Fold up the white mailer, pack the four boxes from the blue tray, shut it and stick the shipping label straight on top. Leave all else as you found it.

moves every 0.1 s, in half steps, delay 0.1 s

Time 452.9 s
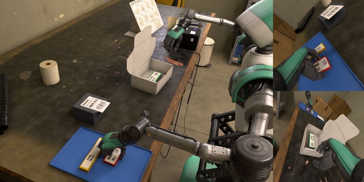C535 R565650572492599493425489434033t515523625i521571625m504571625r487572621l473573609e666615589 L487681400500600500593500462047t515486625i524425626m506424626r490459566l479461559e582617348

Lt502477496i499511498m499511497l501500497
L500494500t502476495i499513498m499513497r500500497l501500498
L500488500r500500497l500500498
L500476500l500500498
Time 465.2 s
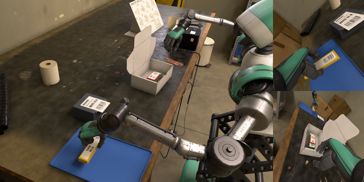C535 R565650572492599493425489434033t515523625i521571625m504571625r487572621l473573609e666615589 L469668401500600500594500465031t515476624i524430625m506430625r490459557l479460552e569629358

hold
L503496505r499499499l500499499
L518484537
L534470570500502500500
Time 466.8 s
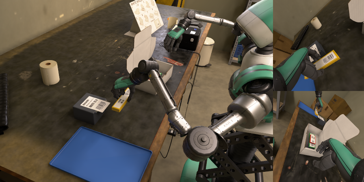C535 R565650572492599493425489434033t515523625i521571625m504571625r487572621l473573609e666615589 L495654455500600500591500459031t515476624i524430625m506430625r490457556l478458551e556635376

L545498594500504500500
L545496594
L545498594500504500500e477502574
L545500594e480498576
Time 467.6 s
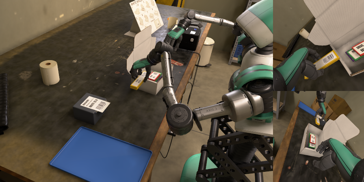C535 R565650572492599493425489434033t515523625i521571625m504571625r487572621l473573609e666615589 L516654498500600500589500455031t515476624i524430625m506430625r490457556l478458551e547638408

L545500594
L545498594500502500500
L545502591500502500500
L545508588e517488577
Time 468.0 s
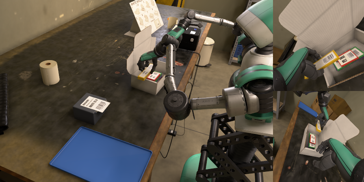C535 R565650572492599493425489434033t515523625i521571625m504571625r487572621l473573609e666615589 L525654519500600500588500453031t515476624i524430625m506430625r490457556l478458551e548637427

L543520581e521492567
L538534571t501478494
L525556547
L514572520
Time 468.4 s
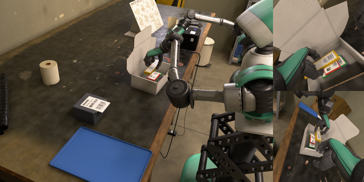C535 R565650572492599493425489434033t515523625i521571625m504571625r487572621l473573609e666615589 L534659536500600499588500452031t515476624i524430625m506430625r490457556l478458551e552636442

L504562504
L499540499
L499518499
hold
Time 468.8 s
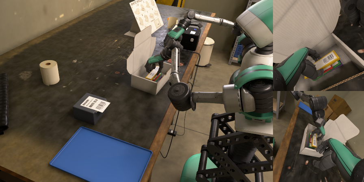C535 R564650572492599493425489434033t515523625i521571625m504571625r487572621l473573609e666615589 L536671539500600500588500452031t515476624i524430625m506430625r490457556l478458551e555641443

hold
hold
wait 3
L500498497
hold
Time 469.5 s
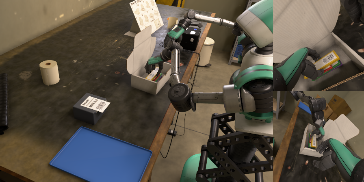C535 R565650572492599493425489434033t515523625i521571625m504571625r487572621l473573609e666615589 L536672539500600500588500452031t515476624i524430625m506430625r490457556l478458551e555642443

hold
L500500500
hold
Lt501489498i499506499m500506499
Lt499500500i500501500m500501500
Lt500501500i500499500m500499500
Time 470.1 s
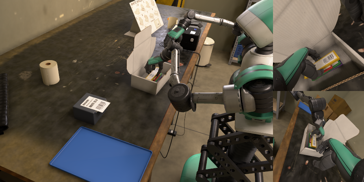C535 R565650572492599493425489434033t515523625i521571625m504571625r487572621l473573609e666615589 L536672539500600500588500452032t514476624i524430625m506430625r490457556l478458551e555642443

Lt500501500i500498500m500498500
Lt500501500i500497500m500498500
Lt500502500i500497500m500497500
Lt501506500i500495500m500495500r500500503l500502503
Lt501505500r500501504l500501503
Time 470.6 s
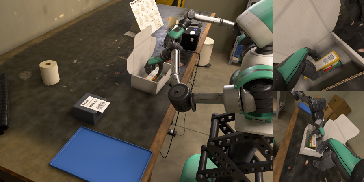C535 R565650572492599493425489434033t515523625i521571625m504571625r487572621l473573609e666615589 L536672539500600500588500452039t514480624i524426625m506426626r490457556l478458551e555642443

Lr500502507l501502505
Ll501500503
L500494500r500499503l500500503
L501484499r500500502l500500502
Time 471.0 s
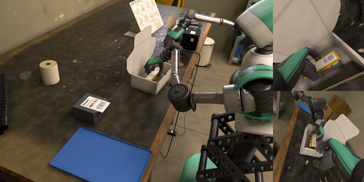C535 R565650572492599493425489434033t515523625i521571625m504571625r487572621l473573609e666615589 L536672539500600500588500452046t515484624i524423625m506423626r490459563l478460556e555642443

L501460499500502500500r500500502
L500426497500504500500l501500501e488464505
L496418483501512501500r500500501l501500501
L491442462503524503500r500501501
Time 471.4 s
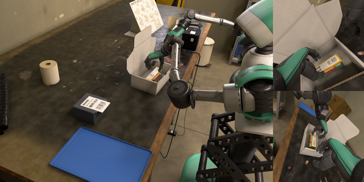C535 R565650572492599493425489434033t515523625i521571625m504571625r487572621l473573609e666615589 L536660539500600500587501450046t515484624i524423625m506423626r490459565l478460558e553638443

L486472447503532503500
L485484444503536503500l500501501
L485488444503536503500
L485490444504536504500
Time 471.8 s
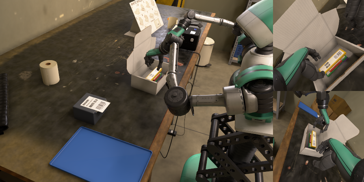C535 R565650572492599493425489434033t515523625i521571625m504571625r487572621l473573609e666615589 L533654528498600503572504431046t515484624i524423625m506423626r490460566l479461559e549637431

L488490444504536504500
L485488444503536503500
L485488444503538503500
L485490444503538503500e502498432
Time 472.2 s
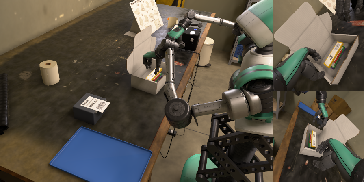C535 R565650572492599493425489434033t515523625i521571625m504571625r487572621l473573609e666615589 L530652518496600507554508416046t515484624i524423625m506423626r490460566l478461559e547640415

L488492457504528501500e502496446
L495496479
hold
hold
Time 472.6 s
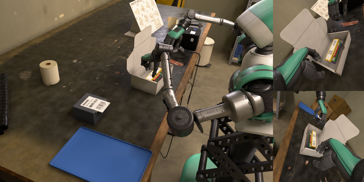C535 R565650571492599493425489434033t515523625i521571625m504571625r487572621l473573609e666615589 L528651509496599510536511408046t515484624i524423625m506423626r490460566l478461559e548640404

hold
hold
B500500499
B501495489
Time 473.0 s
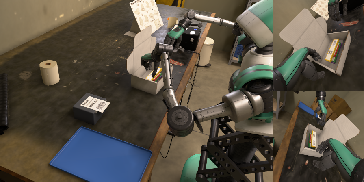C535 R565650572492599493425489434033t515523625i521571625m504571625r487572621l473573609e666615589 L528651509496599510537511408046t515484624i524423625m506423626r490460566l478461559e548640404

B502488472
B502482458
B502481456
L504498504499502501500 B502485466
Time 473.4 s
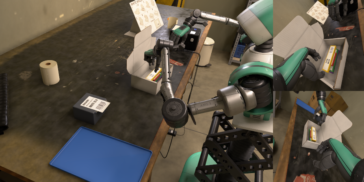C535 R576650584492599494420490441033t515523625i521571625m504571625r487572621l473573609e677615591 L534651525498599510528511405046t515484624i524423625m506423626r490460566l478461559e545640416

B501493483
hold
hold
hold
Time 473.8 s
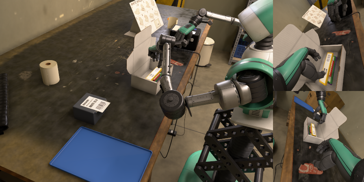C535 R583650590491599494417489445033t515523625i521571625m504571625r487572621l473573609e686615593 L538651533497599510523510403046t515484624i524423625m506423626r490460566l478461559e543639427

hold
hold
hold
hold
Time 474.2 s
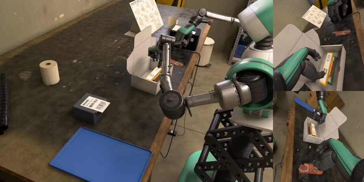C535 R583650590491599494417489445033t515523625i521571625m504571625r487572621l473573609e686615593 L538651533497599510523510403046t515484624i524423625m506423626r490460566l478461559e543639427

Li500499500
Lt500503501i499495501m500504498
Lt500511501i497486501m499518488
Lt500521500i495478500m499531469
